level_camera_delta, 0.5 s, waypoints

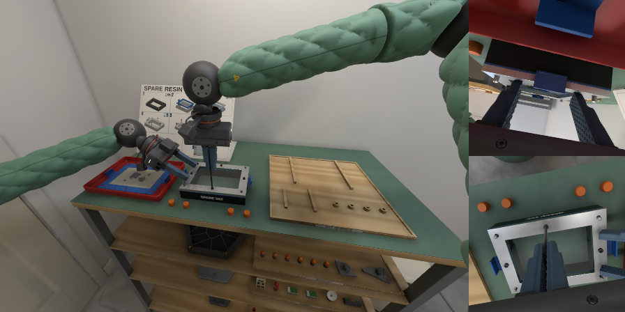R -63 262 386, 0 100 -1, -99 0 11, 3. L -147 324 455, 82 56 -13, 16 0 99, 60. Base. Camera 379, 0 51 86, 100 0 0

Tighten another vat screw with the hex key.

R503501499500558500497 L501508499500500502500 B500500500
